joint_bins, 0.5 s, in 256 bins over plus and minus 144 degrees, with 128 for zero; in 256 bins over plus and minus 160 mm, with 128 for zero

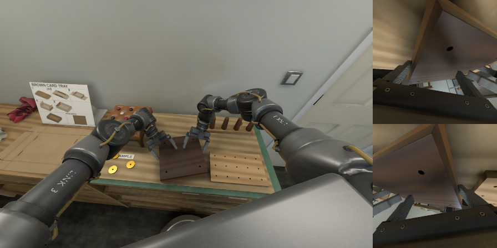R joints 74 20 -111 56 -65 44 -39, 492 -173 77, -47 48 -74, -34 -88 -35, 110. L joints 73 -14 -139 26 -47 71 -26, 510 -13 77, -55 -38 -74, 15 -92 35, 110. Torso joints 901. Base. Head -16 49. Camera 125 -21 745, 64 -18 -75, -27 -96 0

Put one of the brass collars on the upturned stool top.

129 139 136 147 131 112 134 255 131 143 154 155 116 96 122 255 129 128 128 128 128 128
